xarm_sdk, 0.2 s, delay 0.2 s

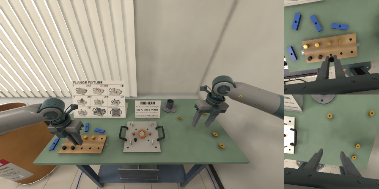R 488 -337 297, 0 0 -100, 0 -100 0, 66. L 417 358 230, 0 0 -100, 0 -100 0, 16. Base. Head 0 35. Camera 142 1 757, 81 0 -58, 0 -100 0
right.set_servo_cartesian([487.6, -336.8, 297.3, -179.9, 0.0, 0.0])
right.set_gripper_position(436)
left.set_servo_cartesian([416.9, 357.9, 230.1, -180.0, -0.3, 0.2])
left.set_gripper_position(109)
base.move(0.0, 0.0, 0.0)
head.move(0.0, 35.4)

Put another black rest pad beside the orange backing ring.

right.set_servo_cartesian([487.9, -337.1, 297.3, -179.9, -0.1, 0.0])
left.set_servo_cartesian([446.8, 286.5, 289.4, -179.9, 0.1, 0.1])
left.set_gripper_position(0)
base.move(0.0, -0.1, 0.0)
